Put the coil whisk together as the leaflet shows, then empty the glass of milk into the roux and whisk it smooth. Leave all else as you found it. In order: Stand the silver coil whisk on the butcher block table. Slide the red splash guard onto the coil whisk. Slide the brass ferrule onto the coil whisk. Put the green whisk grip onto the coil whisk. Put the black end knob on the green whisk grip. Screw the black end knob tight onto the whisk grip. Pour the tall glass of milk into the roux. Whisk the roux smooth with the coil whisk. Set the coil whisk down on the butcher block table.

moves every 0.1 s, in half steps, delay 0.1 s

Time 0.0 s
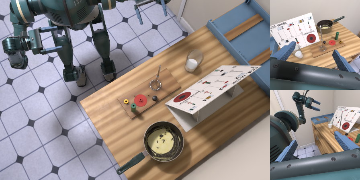C570 R418759410594514530532489406110e343821409 L528749428530544416408537487110e546788497

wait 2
L499500498
L499500496
L497500492500502503500
L495502491499502506500e500500487
L494502487499502506500e502500483
L492502483499504506500e502500486
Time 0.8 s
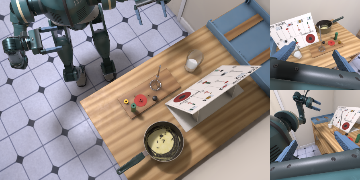C570 R418759410594514530532489406110e343821409 L527749427528545415407535487110e546788496

L491502482502504506500e504494486
L489502480501504507500e502494483
L488502479502504509500e504494482
L486502476502506509500e504494479
L485502474502506509500e504492479
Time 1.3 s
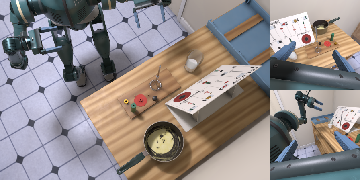C570 R418759410594515530532489406110e343821409 L525750421522548415404528491110e547786491

L485502471502504509500e504490479
L484502470502504509500e503490475
L482504471505504509500e504488476
L481506469505504509500e504486479
L481504469505502509500e504484476
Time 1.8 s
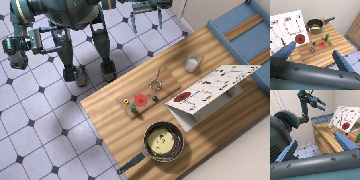C570 R418759410594515530532489406110e343821409 L520751413514552416402520496110e548783485

L481504469505502509500e503484475
L481506469505502509500e501480479
L482508468506500508500e503480478
L484508470506498508500e503480478
L485508471508498507500e502476480
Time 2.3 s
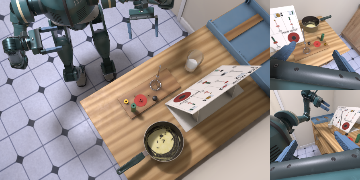C570 R418759410594515530532489406110e343821409 L516752405510557419401512497110e549778480

L486510473508496507500e503478485
L489510473507496505500e503474490
L492512473507494505500e502472493
L496512475507492505500e500472490
L498514478508492504500e501474492
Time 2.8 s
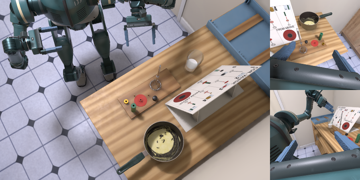C570 R418759410594514530532489406110e343821409 L513755398510563423400507493110e550772476

L502516480508490504500e502474496
L506516482507488505500e502474499
Re498498501 L509514483505488503500e501474502
L512514486507488502500e498476501
L513516487507488502500e498478501
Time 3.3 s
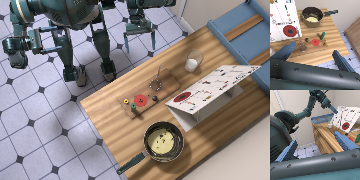C570 R418759410594514530532489406110e343821409 L514759392514569429401503483110e550765475

L516516488505486503500e501478507
L518514491505486503500e498478504
L521514494504486502500e499484506
L521514494504486502500e501486507
L522514495504486502500e500482510
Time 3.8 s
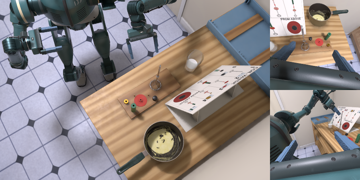C570 R418759410594514530532489406110e343821409 L519764389521573435404502471110e550759475

L522512495504488502500e500484510
L522510498502488503500e499488508
L520510499501488502500e499494506
L520510499501490502500e499494506
L517510499503490500500e501490507
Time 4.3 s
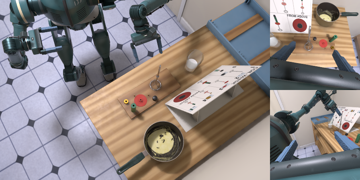C570 R418759410594514530532489406110e343821409 L525767389527575440408500460110e549755477

L516508500501492502500e499490508
L511506501501494502500e498492504
L508504501501494502500
L507504499
L506502501500498500500
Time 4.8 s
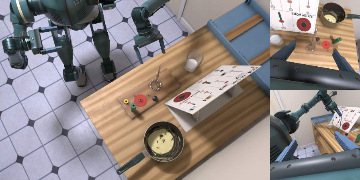C570 R418759410594514530532489406110e343821409 L529769389530577443412500453110e549753479

hold
L500500500
hold
hold
L505508491502500499460
L512516480502500499460
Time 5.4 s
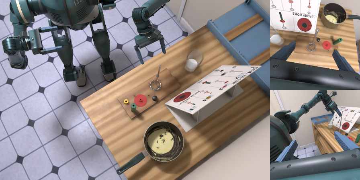C570 R418759410594514530532489406110e343821409 L529769389530577443412500452110e549754479

L521526468500500500460
L526530462500500500460
L526526459500500500460
L521516463500500500463
L516508469
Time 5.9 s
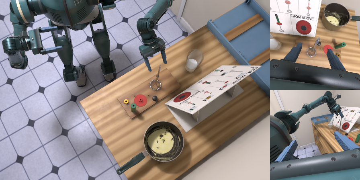C570 R418759410594514530532489406110e343821409 L536776379531577444412500452070e549754475

L514506476
L507502487
L502500496
hold
L500500500500500500460
L500500500500500500460
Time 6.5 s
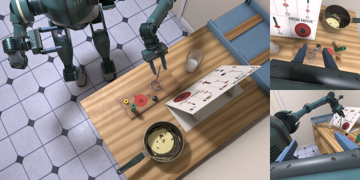C570 R418759410594514530532489406110e343821409 L538777375531577444412501452046e549754472

L500500500500500500460
L500500500500500500463
hold
hold
hold
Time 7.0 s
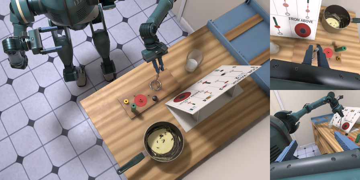C570 R418759410594514530532489406110e343821409 L538777375531577444412501452010e549754472

hold
hold
hold
L500488500e498488501
L497474500
L485454494499502498500
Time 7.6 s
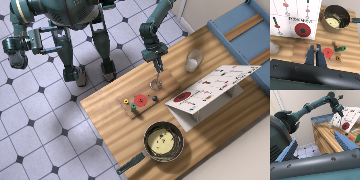C570 R418759410594515530532489406110e343821409 L538776375531577444412500452007e549753472

L469448489499506498500
L443460479500510500500
L417482469498514501500
L406496465500516500500
L403498467500518500500
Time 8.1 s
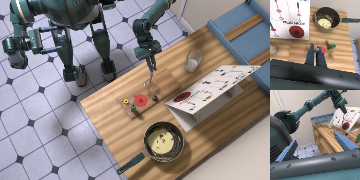C570 R418759410594514530532489406110e343821409 L526766370527577442409500459007e546748464

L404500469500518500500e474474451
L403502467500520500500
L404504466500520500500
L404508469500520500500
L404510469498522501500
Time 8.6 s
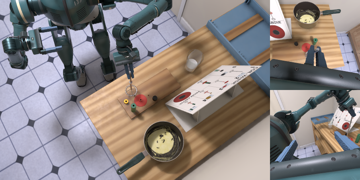C570 R418759410594515530532489406110e343821409 L500767361517577439403501475007e538742449

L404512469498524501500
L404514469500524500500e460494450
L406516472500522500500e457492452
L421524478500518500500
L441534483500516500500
